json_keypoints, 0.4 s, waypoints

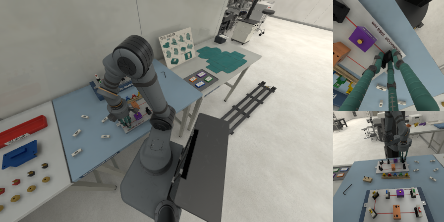R 332 -128 31, 1 0 -100, -87 49 -1, 31. Base. Camera -32 101 664, 22 -54 -81, -92 -38 0
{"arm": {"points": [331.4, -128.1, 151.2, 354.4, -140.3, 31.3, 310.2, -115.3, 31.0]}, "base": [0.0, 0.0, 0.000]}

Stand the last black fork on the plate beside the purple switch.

{"arm": {"points": [331.3, -128.1, 152.1, 358.7, -142.8, 32.3, 305.7, -112.8, 32.0]}}
